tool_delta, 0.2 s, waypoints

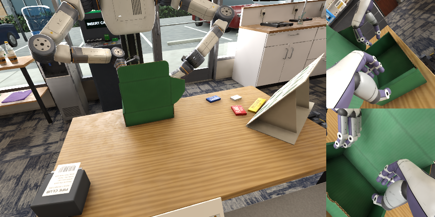R -181 400 806, 8 98 -19, 51 -21 -84, 28, tips 15 25 124, 21 68 125, 4 69 125, -12 69 121, -27 71 109. L -6 419 834, -21 98 -5, 95 22 21, 40, tips 15 -18 124, 21 -72 125, 4 -74 125, -12 -72 122, -28 -74 109. Base. Camera 528, -4 53 85, 100 7 0

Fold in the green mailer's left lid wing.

R502498520515506474501t500500500i500501500m500500500r500501500l500500500 L490551466530498495491t500495500i500503500m500504500r500503500l500503500 B500500500
